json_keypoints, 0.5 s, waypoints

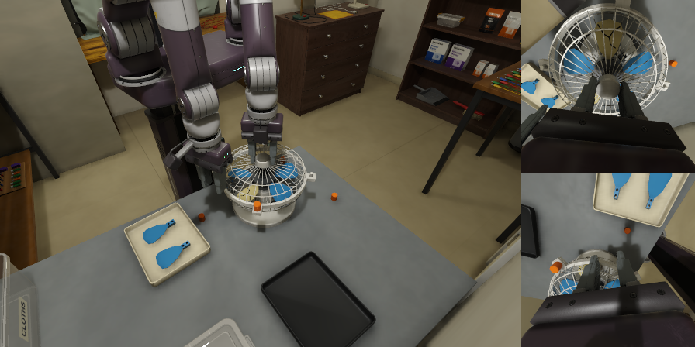R 364 -219 164, -1 1 -100, -96 -28 0, 32. L 391 -76 176, 0 0 -100, 79 61 0, 41. Base. Camera 783 -473 632, -52 52 -68, 71 70 -2
{"right": {"points": [365.2, -220.0, 284.1, 389.2, -211.7, 163.9, 339.5, -226.4, 164.2]}, "left": {"points": [391.8, -76.2, 296.0, 415.7, -57.3, 176.0, 367.3, -94.3, 176.0]}, "base": [0.0, 0.0, 0.000]}

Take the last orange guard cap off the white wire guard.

{"right": {"points": [464.6, -181.9, 292.5, 484.6, -166.5, 172.4, 442.2, -196.5, 172.7]}, "left": {"points": [391.8, -75.7, 286.7, 411.0, -59.3, 166.6, 370.5, -90.3, 166.7]}}
